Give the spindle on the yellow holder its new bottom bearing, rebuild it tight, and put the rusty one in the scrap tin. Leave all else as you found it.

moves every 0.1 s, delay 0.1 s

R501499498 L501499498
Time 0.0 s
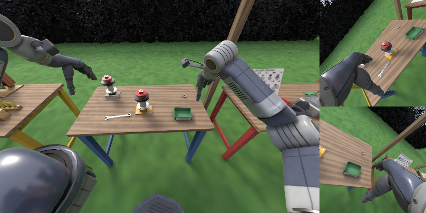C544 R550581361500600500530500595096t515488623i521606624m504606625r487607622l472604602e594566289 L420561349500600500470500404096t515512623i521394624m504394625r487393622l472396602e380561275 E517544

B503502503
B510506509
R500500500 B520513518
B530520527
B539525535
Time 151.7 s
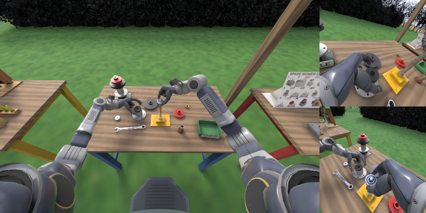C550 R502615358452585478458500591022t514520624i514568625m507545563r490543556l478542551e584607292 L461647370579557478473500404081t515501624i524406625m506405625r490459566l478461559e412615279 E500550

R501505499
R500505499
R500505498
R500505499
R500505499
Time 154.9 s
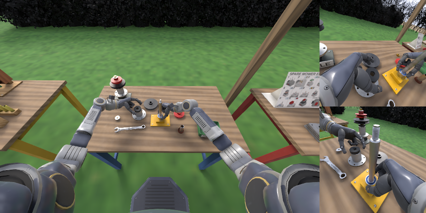C550 R502652358452585478458500591024t515519624i514571626m507545563r490543556l478542551e579619279 L461647370579557478473500404081t515501624i524406625m506405625r490459566l478461559e412615279 E500550

Rt500491500i500511500m500499505r500498503l500498504
Rt500494500m500498507r500497504l500499503
Rm499499508r500498506l501498506
Rm499500506l501499503
Rm500500504l500500502
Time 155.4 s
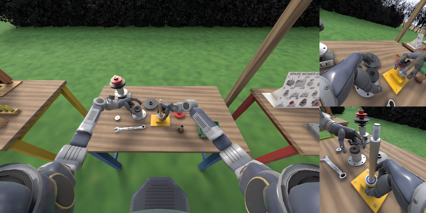C550 R502653358452585478458500591037t515511624i515582626m507543569r490540560l478540554e579619279 L461647370579557478473500404081t515501624i524406625m506405625r490459566l478461559e412615279 E500550

Rm500500503r500500502l500500502
R502498500r500500502
R511493504r500500502
R522487508r500500502l500500502
R531483510
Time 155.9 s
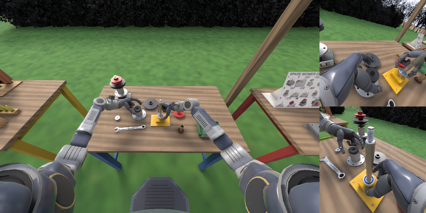C550 R505651359452585478459500591037t515511624i515582625m506544574r490540564l478539558e580619280 L461647370579557478473500404081t515501624i524406625m506405625r490459566l478461559e412615279 E500550

R534481507l501500501
R535479495
R534479482e518501483
R532480470e516505474
R529482462e511509468
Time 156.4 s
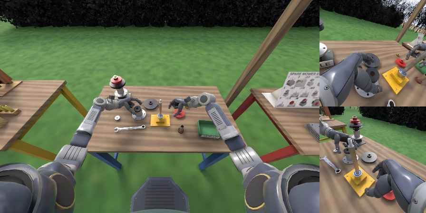C550 R523640357452585479459499591037t515511624i515582625m506544574r490540566l479539559e587617276 L461647370579557478473500404081t515501624i524406625m506405625r490459566l478461559e411615279 E500550

R527485459e506511466
R525491460499500500500e501512466
R520507469
R514522479
R506527489
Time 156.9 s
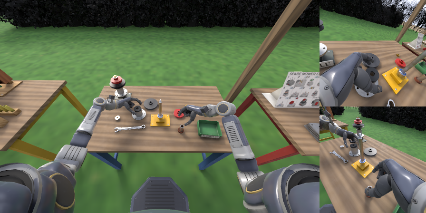C550 R536638338451585479459499591037t515511624i515582625m506544574r490540566l479539559e588624257 L461646370579557478473500404081t515501624i524406625m506405625r490459566l478461559e411615280 E500550

R502523496
R500514498
hold
R500500499
hold
R500501499t500504500i501496500
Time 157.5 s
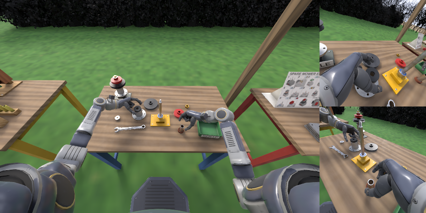C550 R537646337452585478459500591037t515511624i515582625m506544574r490540566l479539559e583627251 L461646370579557478473500404081t515501624i524406625m506405625r490459566l478461559e411615280 E500550

R500508500t500505500i501495500
R500516500i500495500
R500517500t500504500i500495500
R500515499t500504500i500495500
R500509499t500504500i500495500
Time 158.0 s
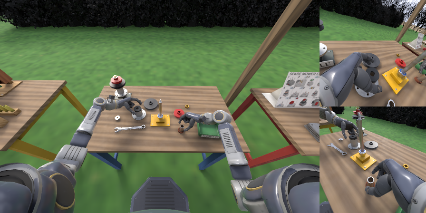C550 R537652337452585478459500591028t515516624i515576626m506544574r490540566l479539559e581628250 L461647370579557478473500404081t515501624i524406625m506405625r490459566l478461559e411615279 E500550

Rt500504500i500495500
R500499499t500504500i500495500
Rt500504500i500495500
Rt500504500i500495500
Rt500504500i500495500
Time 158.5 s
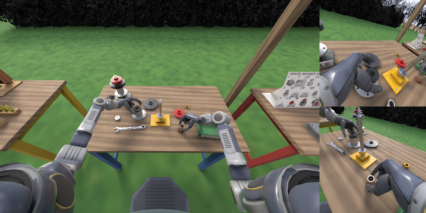C550 R537654337452585478459500591019t515522624i515568626m506544574r490540566l479539559e580629250 L461646370579557478473500404081t515501624i524406625m506405625r490459566l478461559e411615279 E500550

Rt500504500i500494500
Rt500505500i500494500
Rt499505500i500494500
Rt500501500i500498500
Rt500506498i501493497m500500499
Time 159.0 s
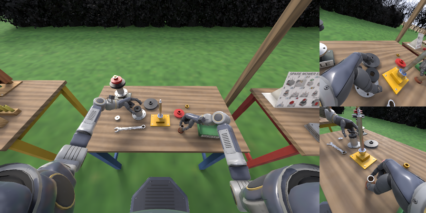C550 R537654337452585478459500591012t515526625i515562626m506544574r490540566l479539559e580629250 L461646370579557478473500404081t515501624i524406625m506405625r490459566l478461559e411615280 E500550

Rt501511497i502488496m500500497r500500497l500500497
Rt501515496i502485495
Ri502487495m500500497r500500497
Rt502515496i502486495m500500497r500500497l501500498
Rm500500497l501501498
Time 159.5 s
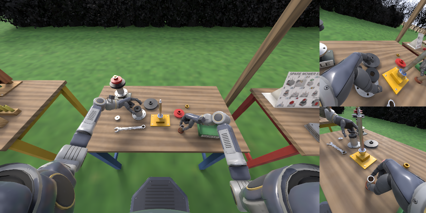C550 R537654337452585478459500591010t515527624i516560625m506544571r490540562l479539557e580629250 L461646370579557478473500404081t515501624i524406625m506405625r490459566l478461559e411615279 E500550

Ri502487496m500500497r500500497l501501498
Rm500500497r500500497l500500498
R500497499
R500487499i502486495m500500497r500501497l500500498
R500474499e513493507
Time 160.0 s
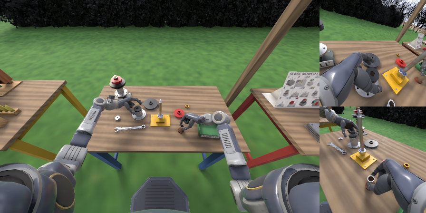C550 R537653337452585478459500591010t515528624i515561625m506544567r490540559l479540553e580629250 L461646370579557478473500404081t515501624i524406625m506405625r490459566l478461559e411615279 E500550

R501461499m500500497l500501498e519489512
R501452498e521487517
R500447499m500501498r499501499l500501499e521485520
R499447499e522481524
R497447500
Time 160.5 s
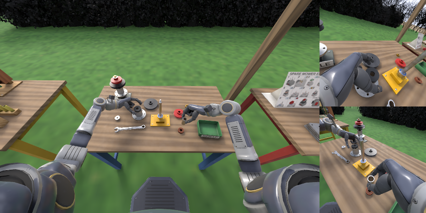C550 R537629337452585479459500591010t515527624i515561625m506545563r490542556l478541551e589623256 L461647370579557478473500404081t515501624i524406625m506405625r490459566l478461559e411615279 E500550

R495448502
R489449505
R482453509
R472463515e504471540
R465475520e496474540
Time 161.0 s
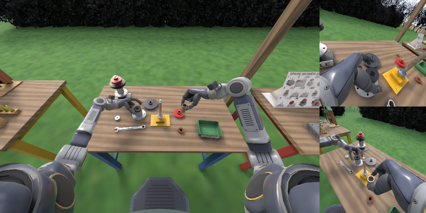C550 R531603340452585478459500591010t515527624i515561625m506545563r490542556l478541551e598610274 L461647370579557478473500404081t515501624i524406625m506405625r490459566l478461559e411615279 E500550

R464485521e489481534
R467492519e486486528
R471497516
R474500513
R477502512
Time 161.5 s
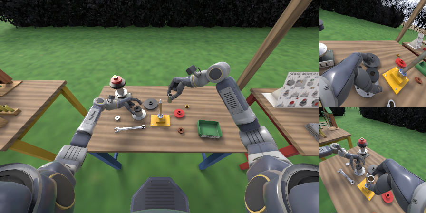C550 R513597351452585478459500591010t515527624i515561625m506545563r490542556l478541551e594599291 L461647370579557478473500404081t515501624i524406625m506405625r490459566l478461559e411615279 E500550

R478504513
R479504512
R483503509
R491502505
R498500501
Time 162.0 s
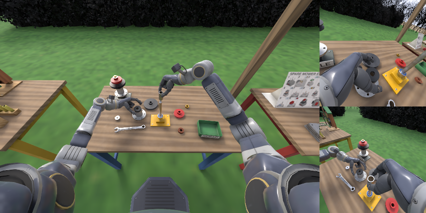C550 R502599358452585478459500591010t515527624i515561625m506545563r490542556l478541551e586597298 L461647370579557478473500404081t515501624i524406625m506405625r490459566l478461559e412615279 E500550

hold
hold
hold
R501505498
R501511498
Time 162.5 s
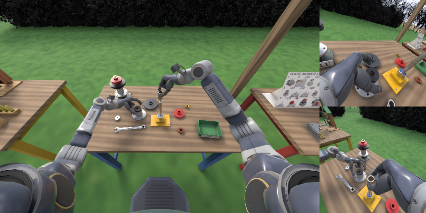C550 R502599358452585478459500591010t515527624i515561625m506545563r490542556l478541551e586597298 L461647370579557478473500404081t515501624i524406625m506405625r490459566l478461559e411615279 E500550

R501514498
R500513498
R500512498e501504496
R501511499
R501506499
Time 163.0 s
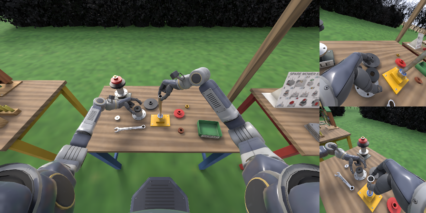C550 R502607358452585478459500591010t515527624i515561625m506545563r490542556l478541551e586601295 L461647370579557478473500404081t515501624i524406625m506405625r490459566l478461559e412615279 E500550

hold
hold
R500510499 L494501504
R500521499 L488504510
R501526499t503515496r500501500 L486505512
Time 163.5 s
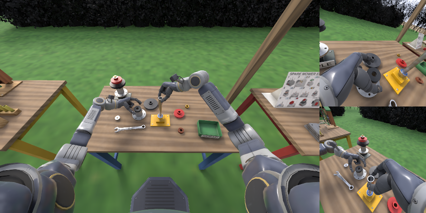C550 R502611358452585478459500591010t515528624i515561625m506545563r490542556l478541551e586603294 L459647372579557478473500404081t515501624i524406625m506405625r490459566l478461559e411614280 E500550

R501528499 L487506512
R500528499 L492504509
R500528498e498510491 L499501506
R501528498 L503499503
R501528498 L504499502
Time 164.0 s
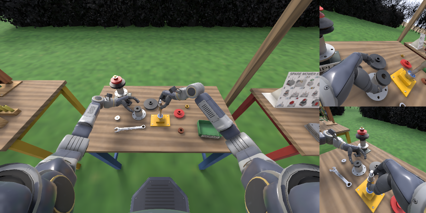C550 R502627358452585478459500591010t516528624i515561625m506545563r490543556l478541551e584610288 L455650377579557478473500404081t515501624i524406625m506405625r490459566l478461559e413609288 E500550

R500527499
R500525499
R500520499 L499499494
R501514498 L498499490
R501507498 L504499487
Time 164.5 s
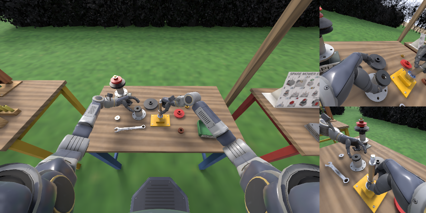C550 R502640358452585478459500591010t516528624i515561625m506545563r490543556l478541551e582615283 L455650377579558478473500404081t515501624i524406625m506405625r490459566l478461559e413610288 E500550

L512499486
R500499499 L515499485
L513499487
L508499492
hold
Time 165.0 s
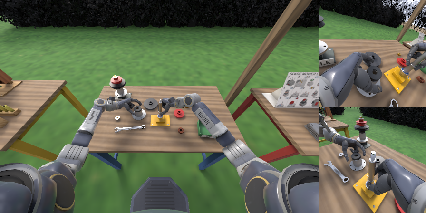C550 R502641358452585478459500591010t516528624i515561625m506545563r490543556l478541551e581616282 L461650370579558478473500404081t515501624i524406625m506405625r490459566l478461559e413615280 E500550

hold
L501506500t500495500i500505500m500504500e500497504
L503512500t500487500i500513500m500512500e502498505
L506510498t500487500i500513500m500512500
L508505497t500488500i500513500m500512500
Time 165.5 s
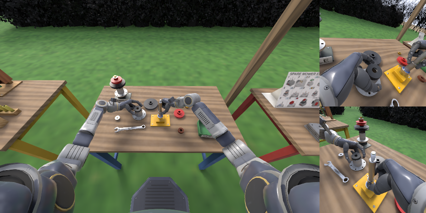C550 R502641358452585478459500591010t516528624i515561625m506545563r490543556l478541551e581616282 L462653370579557478473500404064t515493624i524415625m506413626r490459566l478461559e413615280 E500550

L507501497t500489500i500512500m500512500
Lt500490500i500512500m500512500
Lt500495500i500511500m500512500
Lt501494499i499501499m500503498
Lt502477495i498507498m500510496r500500498l501500498
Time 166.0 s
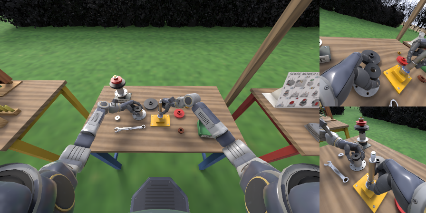C550 R502641358452585478459500591010t516528624i515561625m506545563r490543556l478541551e581616282 L464654370579557478473500404041t515484625i524430626m506426627r490459566l478461559e414616279 E500550

Lt503469492i498509497m500512495r500500497
Lt503467491i499512497m500515495l501500497
Lt503466489i499514496m499518493r500500497
Lt503463487i498517495m499520492l500500498
Li498516495r499500497l500500498
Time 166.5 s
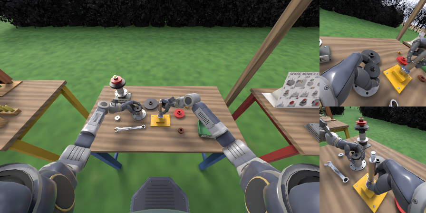C550 R502641358452585478459500591010t516528624i515561625m506545563r490543556l478541551e581616282 L464654370579557478473501404036t516479624i524430625m506425625r490459562l479460556e414616279 E500550

Lt502465488r499500497l500500498
Lr500499497l500499498
hold
Lt501465488r500499498l500499498
Rt501511498i502489497 L500497499
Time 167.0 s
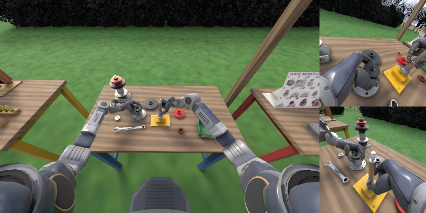C550 R502641358452585478459500591010t516528624i515561625m506545563r490543556l478541551e581616282 L464654370579557478473501404035t517478624i524431624m506426625r490457558l479459553e414616279 E500550

Rt500504499i500496499 L500487499
Rt500499500i500501500 L500474499i498514496r500500498l500499498
Rt500498500i500502500 L500460499
R503498499t501497500i500503500 L500451498e487490502
R512492504t501496500i500504500 L500446499e485487504
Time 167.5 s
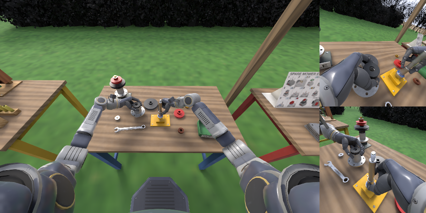C550 R502641358452585478459500591014t515526624i515563626m506545563r490543556l478541551e582616282 L464642370579557478473500404034t517478623i524432624m506426625r490456556l478458551e412616278 E500550

R524485510t500489500i500513500m500499505r500500503l500500503 L500446499e486485507
R533483514t499485500i499518500m500499504r500499504l500499503 L502448498t499466488e488485508
R537485517500501500500t499489500i500514500m500499508r500498507l501498506 L504448498e489484510
R541492520500507500500m500499507l500499503 L507448497500501500500e491483512
R545498523500513500500t500499500m500500506r500501503l500500503 L512449495500503500500e493481515
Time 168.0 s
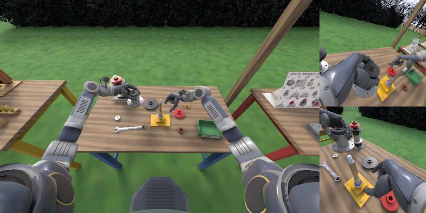C550 R517634365451585479461500592037t515511624i515581626m506544569r490541562l479540556e586612284 L465614369579558478473500404034t517478623i524432624m506426625r490456556l478458551e405608281 E500550

R546504525500516500500r500500502l500500502 L522455492500508500500e498479521
R546508525500517500500m500500502r500500502 L531463490500514500500e505478526
R546509526500517500500r500499502 L538475488500516500500e511482526
R545510525500517500500l501500501 L540485488500515500500e514487522
R541512522501518500500 L535492488500510500500e513494515
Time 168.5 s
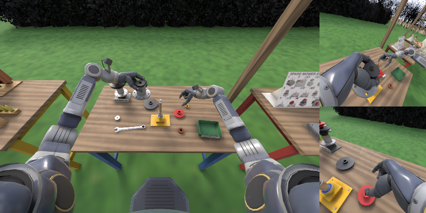C550 R542638380447584494490500599037t515511624i515582626m506543574r490541565l478540558e590611282 L479595364572558462454500411034t517478623i524432624m506426625r490456556l478458551e405598292 E500550

R535515519501517499500 L529496489e509500507
R526523514500511499500l500499501 L525499489t498466488e507503503
R517530510 L524501489e507504502
R508531505 L525502490e508504502
R502526501 L525503491e508504503
